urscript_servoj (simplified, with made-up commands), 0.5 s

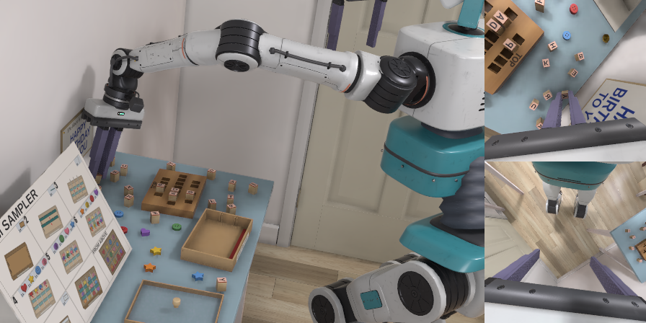R joints 123 9 -89 88 -57 97 -99, 371 20 295, 0 0 -100, 0 100 0, 128. L joints -63 120 26 59 108 -62 -5, 455 669 26, -2 26 -96, -8 96 26, 16. Torso joints 207. Base. Camera -838 1317 817, 69 -57 -45, -58 -80 12
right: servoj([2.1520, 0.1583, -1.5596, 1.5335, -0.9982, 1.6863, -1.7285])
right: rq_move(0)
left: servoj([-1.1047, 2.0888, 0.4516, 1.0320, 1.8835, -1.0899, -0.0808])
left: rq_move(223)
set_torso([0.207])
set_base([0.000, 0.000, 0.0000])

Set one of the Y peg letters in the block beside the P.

left: servoj([-1.0675, 2.0827, 0.4464, 1.0410, 1.8749, -1.1162, -0.0843])
left: rq_move(255)
set_base([0.000, 0.000, 0.0001])
